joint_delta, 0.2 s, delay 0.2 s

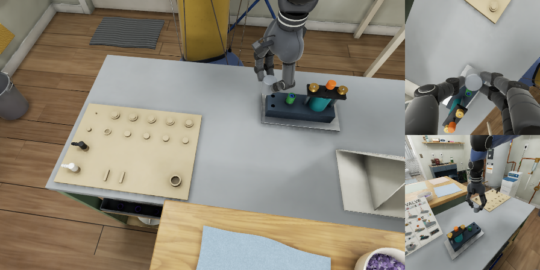R joints 110 21 -115 92 -72 17 -27, 823 -64 194, 1 0 -100, -99 -11 -1, 28, tips 0 -25 176, 15 26 178, -15 24 178. Torso joints 673. Base. Camera 1214 -357 704, -47 11 -88, 26 96 -2

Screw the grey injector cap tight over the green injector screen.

R503426493469525522530485t500513495i500490497m500490497 B500500500
